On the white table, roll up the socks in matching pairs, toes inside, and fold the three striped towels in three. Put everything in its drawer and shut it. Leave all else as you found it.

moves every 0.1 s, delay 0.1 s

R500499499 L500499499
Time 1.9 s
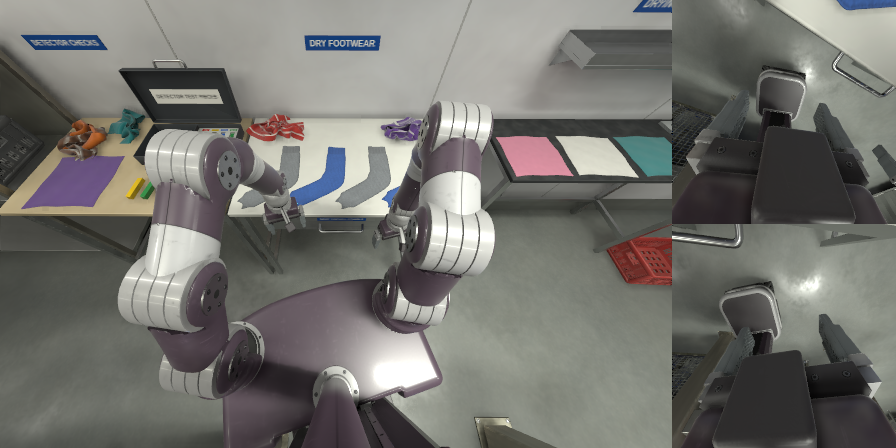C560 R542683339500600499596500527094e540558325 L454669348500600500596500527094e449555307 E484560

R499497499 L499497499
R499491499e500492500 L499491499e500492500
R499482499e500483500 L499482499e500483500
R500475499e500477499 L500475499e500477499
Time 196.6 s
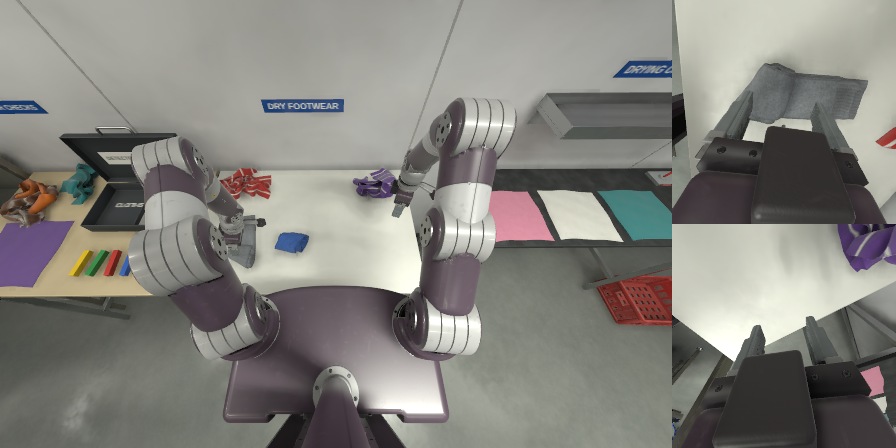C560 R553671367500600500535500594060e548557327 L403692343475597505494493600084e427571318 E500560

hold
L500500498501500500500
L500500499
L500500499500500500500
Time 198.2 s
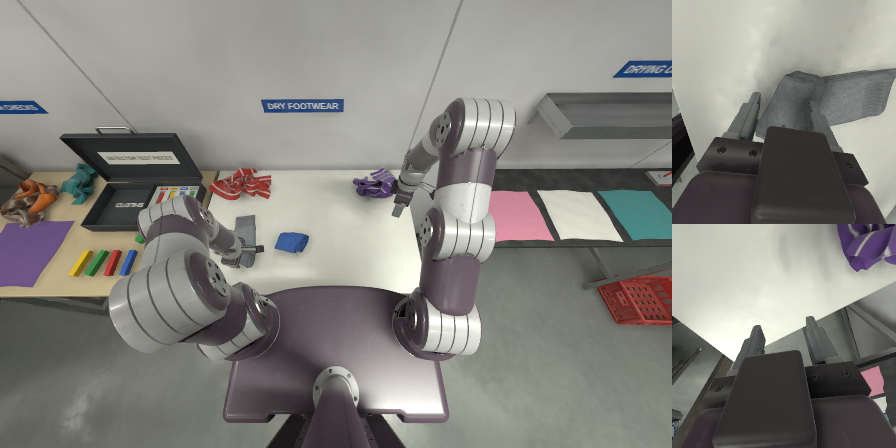C560 R553671368500600500535500594060e548557327 L401703334476595519513483598064e428584301 E500560

L501500498
hold
hold
L500500500501500500491
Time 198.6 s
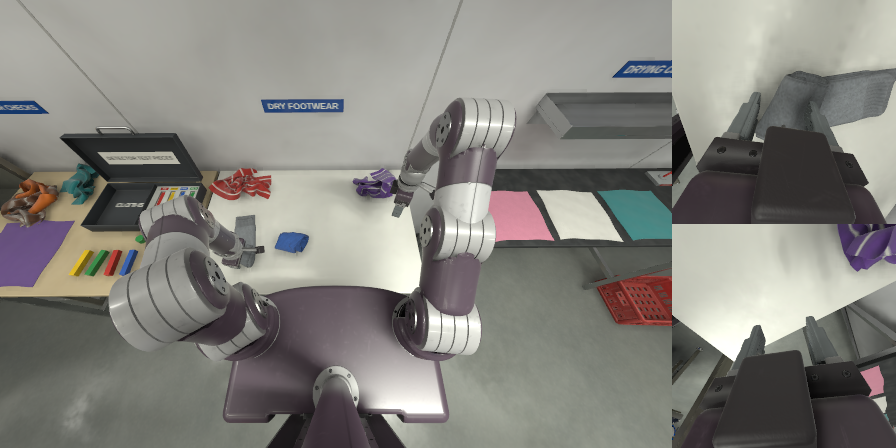C560 R553671368500600500535500594060e548557327 L401703334476595520513483598064e428584301 E500560

L501500500502500500483
L501500500503500500500
L501500501503500500490
L501499502503500499500
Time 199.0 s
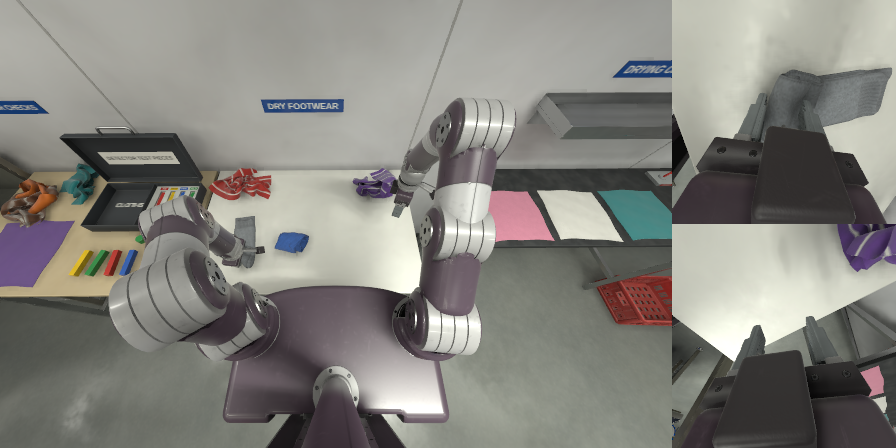C560 R553671368500600500535500594060e548557327 L401703335476594523513479597038e428584301 E500560

L500499501503500499490
L499500501504500500490
L500500501506500500490
L501499501507500499490
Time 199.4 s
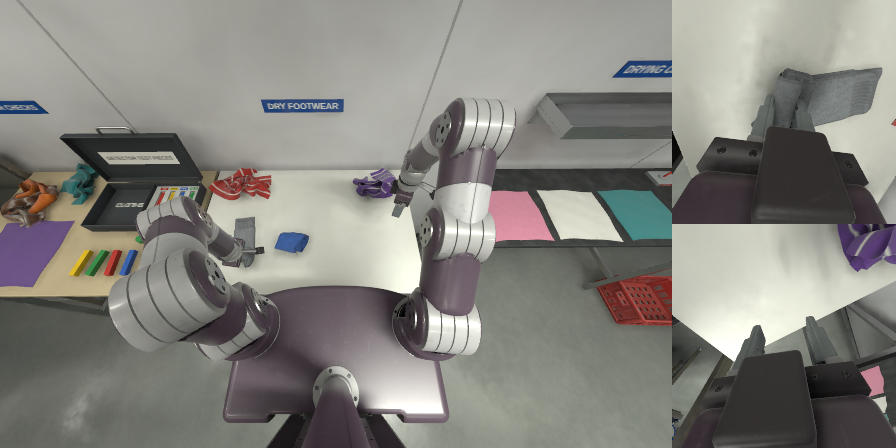C560 R553671368500600500535500594060e548557327 L401703336477593529513473595020e427584300 E500560

L501499502507500498490
Re500500500 L500499502507500499490e493501502
L500499502507500499493
L501499501505500499493
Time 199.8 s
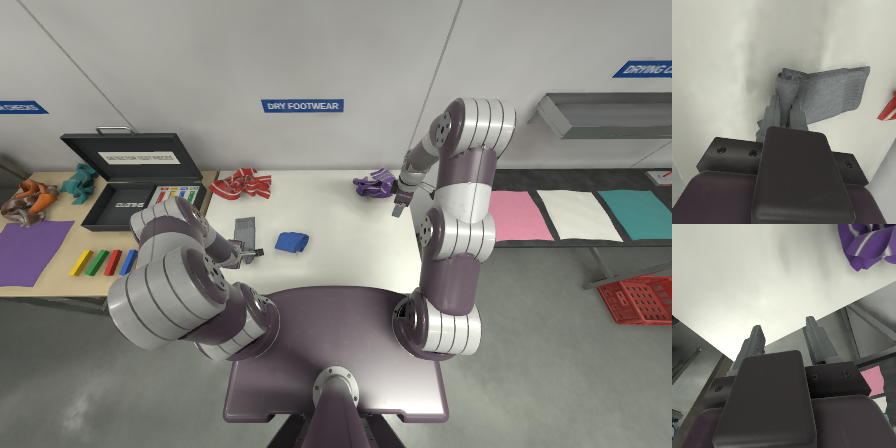C560 R553671368500600500535500594060e548557327 L402702337479590539512463592014e424584300 E500560

L501500500502500500493
hold
hold
Re500500500 L500497498495499500500e500495506
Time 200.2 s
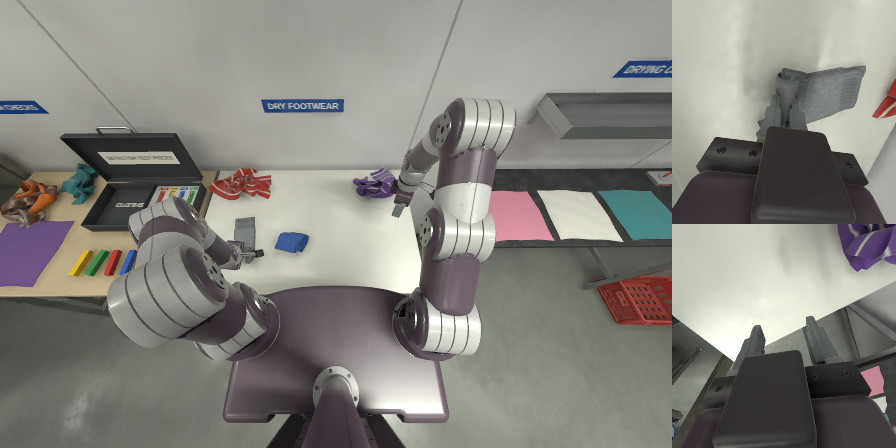C560 R553671368500600500535500594060e548557327 L402702337479589540512462592013e424584300 E500560

Re500500500 L499495497491498501500e501490513
Re501500500 L500494498489498501500e501488518
L500494499488498501500
L500494499488498501500
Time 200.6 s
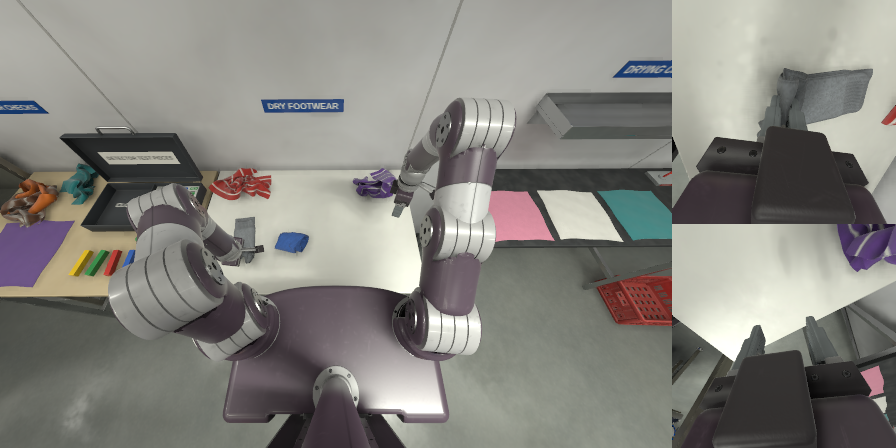C560 R553671368500600500535500594060e548557327 L402700336476594525510476597013e424579307 E500560

L500494499488498502500
L500494499487497502500
L500494500486496501500
L500494500486495501500
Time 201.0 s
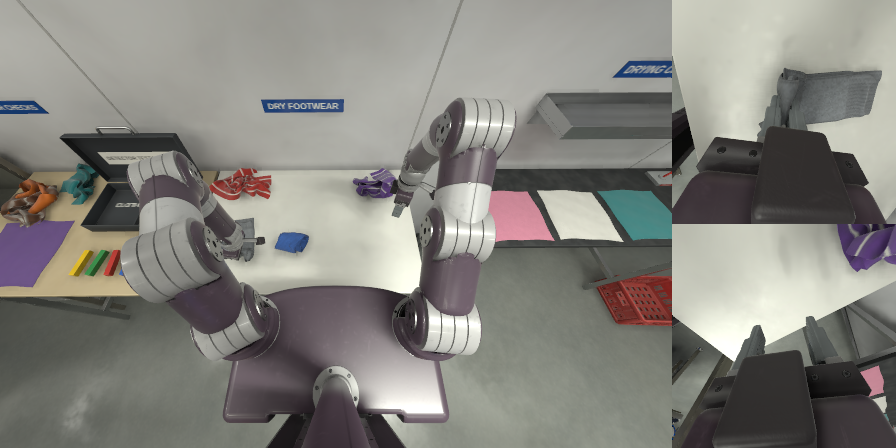C560 R553671368500600500535500594060e548557327 L402698336474596506506495600013e422574322 E500560

L499493500486495501500
L499494500486496501500
L500495500486496501500
L501496501486496501500
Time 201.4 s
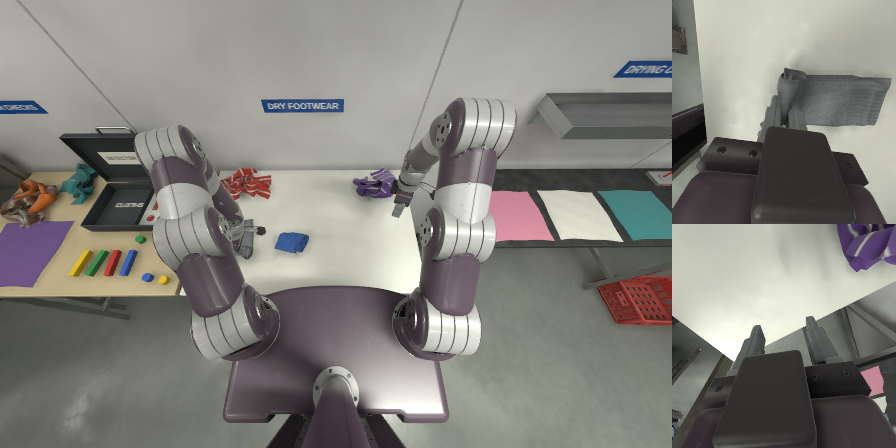C560 R553671367500600500535500594060e548557327 L401695337473595485499515599013e422573333 E500560

L501497502485496501500
L501498504484495500500
L502500506484495499500
L502501509483495499500
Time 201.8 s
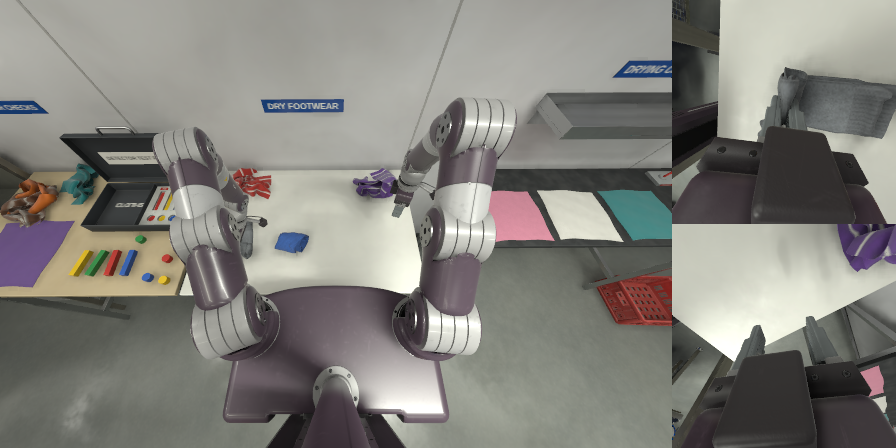C560 R553671367500600500535500594060e548557327 L402695339476589462493537593012e424579337 E500560

L502501512483495499500
L502500513484495499500
L502501512484495499500
L501502511486497499500
